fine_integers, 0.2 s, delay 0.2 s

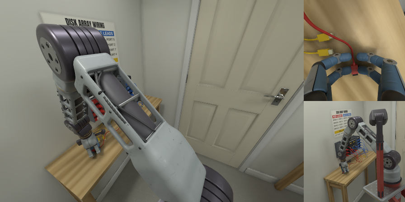R 807 124 822, 5 -9 -99, -99 15 -6, 10, tips 19 -13 130, 18 13 130, -18 15 131, -18 -14 131. Base. Camera 276 132 1414, 65 -56 -51, -65 -76 0
80698,12433,82222,20331,-23611,1554,1008,1866,-1337,13041,1842,1271,13049,-1842,1485,13135,-1842,-1431,13122,0,0,0

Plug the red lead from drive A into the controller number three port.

80720,12123,82131,19657,-23072,165,964,1864,-1356,13076,1842,1278,13101,-1842,799,12938,-1842,-631,12722,-1,0,0
